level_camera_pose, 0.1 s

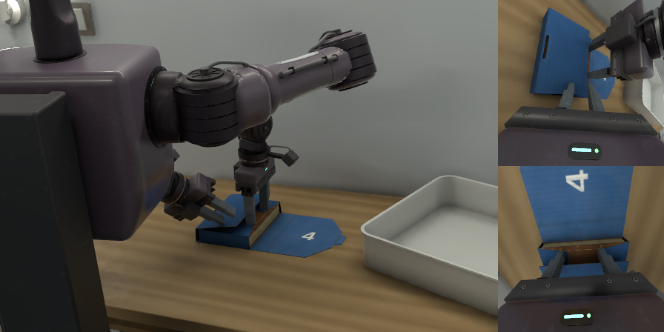R -48 759 1523, -3 100 2, -41 1 -91, 65. L -118 732 1466, 67 66 33, 74 -58 -34, 26. Base. Camera 802, -3 39 92, 100 9 0
R488690631497600502459501409065 L471683617567566533574442466026 B500500500

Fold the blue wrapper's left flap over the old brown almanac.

R488691630496600502459500409065 L470686617567567533574443466026
